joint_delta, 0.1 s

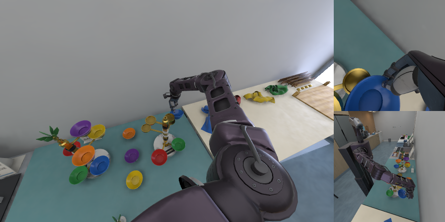R joints 84 50 -123 59 107 -53 20, 495 -378 178, -54 14 -83, 80 -21 -56, 0, tips 13 35 103, 20 43 105, 5 43 105, -9 36 47, -18 35 42. Torso joints 785. Base. Head -36 49. Camera 115 -48 762, 53 -38 -76, -58 -81 0

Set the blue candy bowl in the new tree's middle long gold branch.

R520520486576425549591500t504529484i495484492m499484489r500500500l500500500 T499 E500500
